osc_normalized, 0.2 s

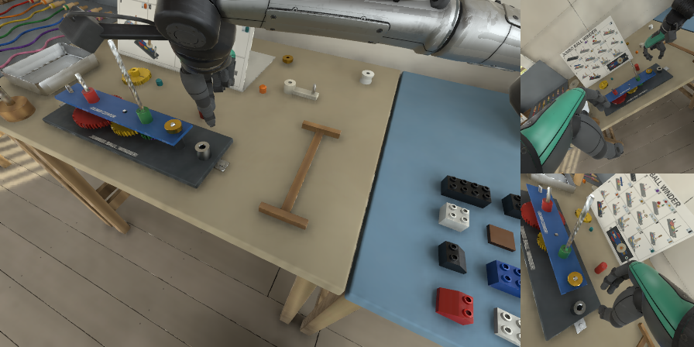R 552 90 94, 1 0 -100, 98 21 1, 25, tips 11 26 123, 24 66 125, 6 66 125, -10 43 56, -22 41 51. L 421 443 305, -5 -8 -100, -90 44 1, 70, tips 15 -4 124, 24 -89 125, 6 -89 125, -10 -40 66, -22 -39 59. Base. Head 0 34. Camera 219 0 355, 61 0 -79, 0 -100 0

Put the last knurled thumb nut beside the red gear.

[0.011, -0.274, 0.054, -0.007, 0.004, -0.034, 0.11, 0.011, -0.028, 0.006, 0.001, 0.024, 0.002, 0.000, 0.031, 0.005, 0.000, -0.007, 0.026, 0.005, -0.006, 0.024, 0.000, 0.000, 0.000, 0.000, 0.000, 0.000, -0.46, 0.000, 0.000, 0.000, 0.000, 0.000, 0.000, 0.000, 0.000, 0.000, 0.000, 0.000, 0.000, 0.000, 0.000, 0.000, 0.000, 0.000, 0.000, 0.000, 0.000]
